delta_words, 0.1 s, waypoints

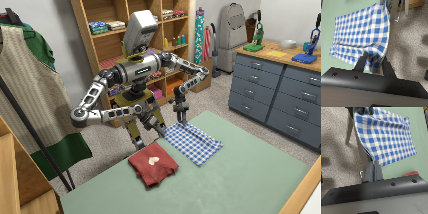R -38 725 773, 66 73 -18, 49 -60 -64, 3. L 85 732 866, 1 74 -67, -49 59 64, 41. Base. Camera 1523, -4 57 82, 100 7 0

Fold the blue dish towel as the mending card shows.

R left 2 down 4 away 1 tipaway 0 close 3 L left 2 away 2 tipaway 0 close 15 B500500500
